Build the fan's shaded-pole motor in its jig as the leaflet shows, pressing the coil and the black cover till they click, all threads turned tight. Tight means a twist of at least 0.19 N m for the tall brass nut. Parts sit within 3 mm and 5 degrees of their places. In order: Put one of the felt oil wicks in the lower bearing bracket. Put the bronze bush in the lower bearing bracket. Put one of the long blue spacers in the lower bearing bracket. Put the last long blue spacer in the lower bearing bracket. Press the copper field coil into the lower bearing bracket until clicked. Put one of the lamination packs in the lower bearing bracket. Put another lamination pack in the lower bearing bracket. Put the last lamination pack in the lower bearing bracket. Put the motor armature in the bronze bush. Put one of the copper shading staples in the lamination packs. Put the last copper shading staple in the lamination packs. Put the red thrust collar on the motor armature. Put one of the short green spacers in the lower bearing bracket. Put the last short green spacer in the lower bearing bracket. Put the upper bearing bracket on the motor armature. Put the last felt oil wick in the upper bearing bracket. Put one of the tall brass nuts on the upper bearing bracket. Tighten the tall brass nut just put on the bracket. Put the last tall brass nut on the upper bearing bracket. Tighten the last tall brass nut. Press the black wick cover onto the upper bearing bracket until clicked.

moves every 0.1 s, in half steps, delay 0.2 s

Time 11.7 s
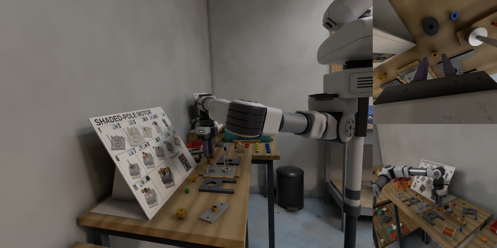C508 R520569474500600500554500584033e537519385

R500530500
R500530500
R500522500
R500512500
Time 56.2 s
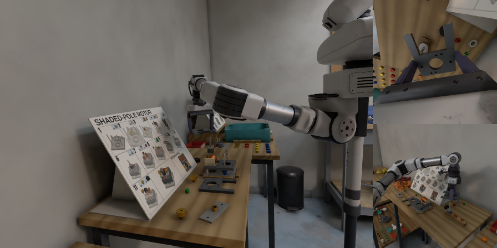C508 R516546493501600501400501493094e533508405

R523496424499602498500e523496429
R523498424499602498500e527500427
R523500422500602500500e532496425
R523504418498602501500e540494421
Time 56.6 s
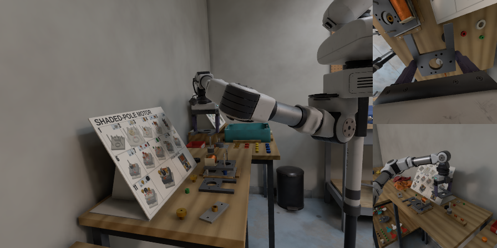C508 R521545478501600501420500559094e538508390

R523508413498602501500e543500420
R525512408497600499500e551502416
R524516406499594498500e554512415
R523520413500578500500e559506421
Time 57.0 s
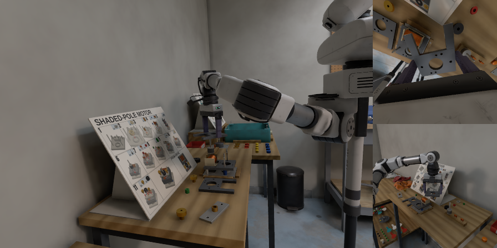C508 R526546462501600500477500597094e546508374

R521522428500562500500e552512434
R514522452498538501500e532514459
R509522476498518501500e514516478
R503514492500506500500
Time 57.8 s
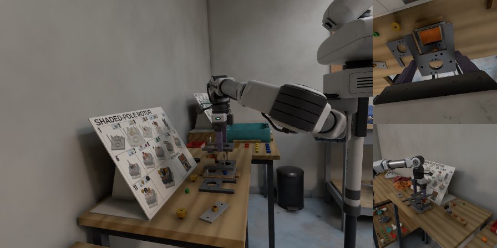C508 R531553444501600500532499595094e557512359

R500506500
R500514500500498500500
R500518500
R500518500
R499522498
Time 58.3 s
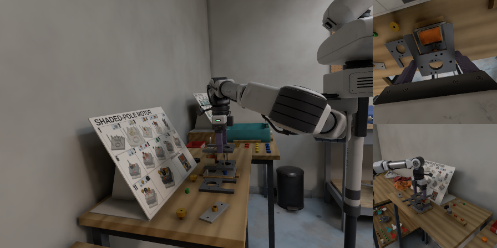C508 R531556444501600500531499595094e557513359

R499528498
R502526499
R501522502
R500524500
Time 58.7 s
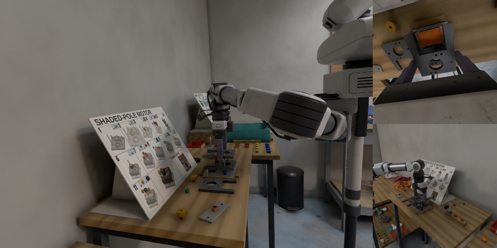C508 R531561444501600500531499595094e557516358

R500532500
R500530500
R502522499
hold
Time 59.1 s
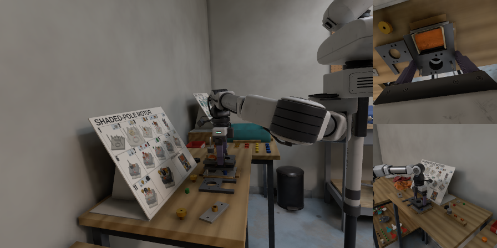C508 R531568444501600500531499595094e556519358

hold
R500498500
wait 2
R500500500500500500510
R500500500500500500507
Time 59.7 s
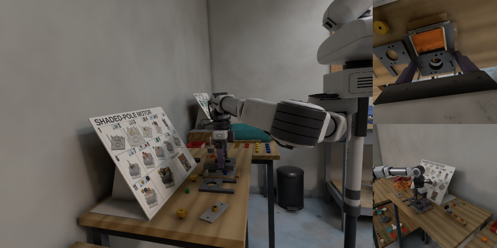C508 R531569444501600500531499595094e556520358

hold
hold
hold
hold
hold
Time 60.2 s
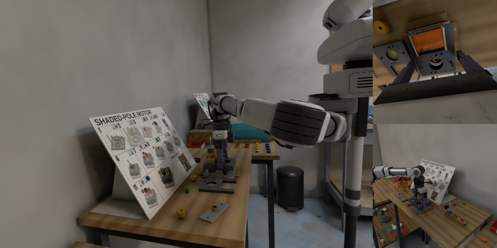C508 R531569444501600500531499595101e556520358

hold
R500480500
R500456500
R501432502
R502424499500500500509
R494426485
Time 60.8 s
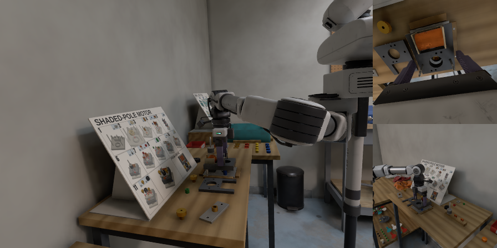C508 R531563444501600500531499595101e556516358

R487436464e533456485
R474460435e555458467
R466486408500498500500e563484455
R456518390e560522447
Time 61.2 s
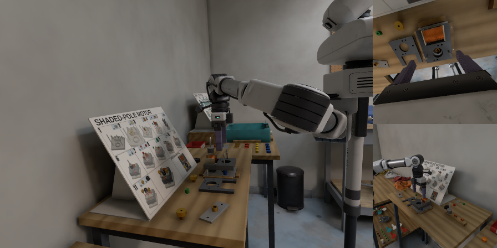C508 R528549437501600500531499595110e562508356

R450542387500496500500e564516452
R447560390e557518460
R447568399498496501500e541526469
R453572418
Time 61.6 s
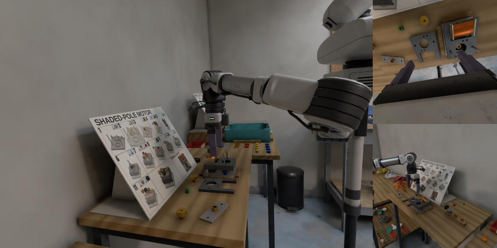C508 R520554418501600501529499596110e575511346

R464570439
R479556463
R491542484
R497522497
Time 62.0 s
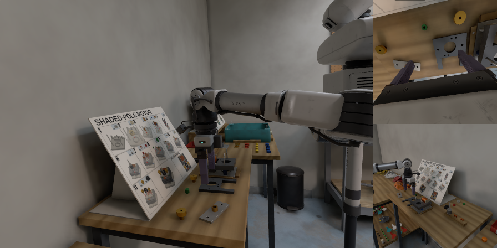C508 R512568403501600501528499596110e578519342

hold
R500500500
R500500500
hold
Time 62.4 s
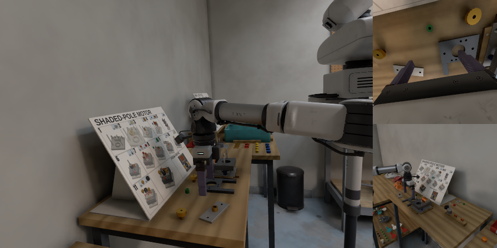C508 R511572402501600500528499596110e578520342

R500508500
R500524500500498500500
R498534496
R498530490
R495518483
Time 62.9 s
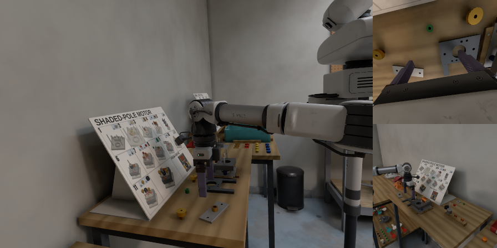C508 R511575402501600500528499596110e578522342

R494508476
R490502472
R491500469
R492500477
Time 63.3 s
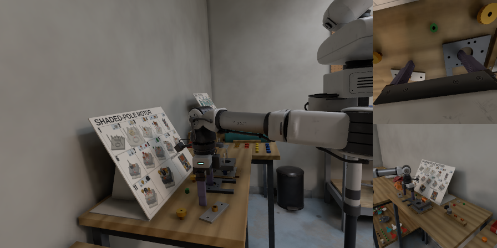C508 R510578399501600501528499596110e580524341

R497500488
R500494500500498500500
R502484505500496500500
R505476515500494500500
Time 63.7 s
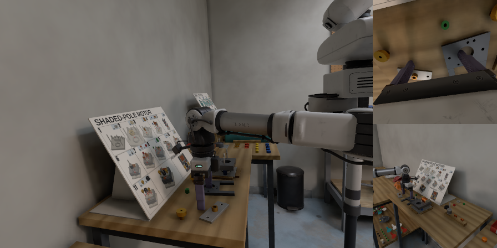C508 R509578395501600501528499596110e581524340

R507474521
R511478530500496500500
R516484537
R524492544
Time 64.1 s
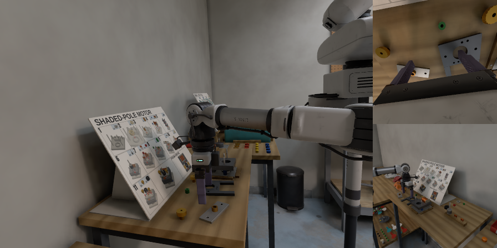C508 R510573398501600501524499597110e580521341

R529496551500498500500
R528498549
R522500536
R513500520
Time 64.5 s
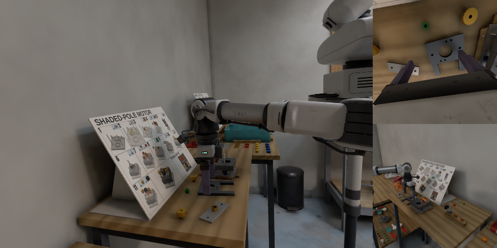C508 R515572407501600500523499597110e578519342

R506500508
hold
hold
hold
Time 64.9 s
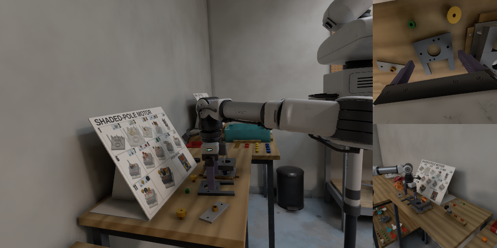C508 R517572411501600501523499597110e577519343

R498514501500496500500
R496528502500492500500
R497534503
R499528503
R500516500
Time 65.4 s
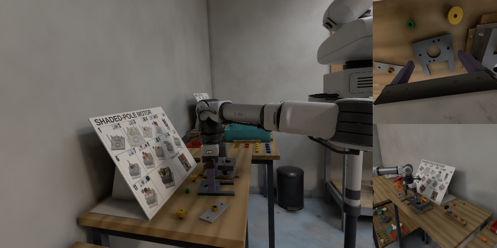C508 R517576411501600501519499598110e576521343

hold
R499502498
R500500500500500500475
hold
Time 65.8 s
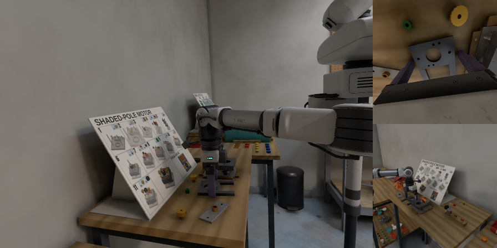C508 R517578411501600501519499598110e576522343

hold
R500500500
hold
hold
hold
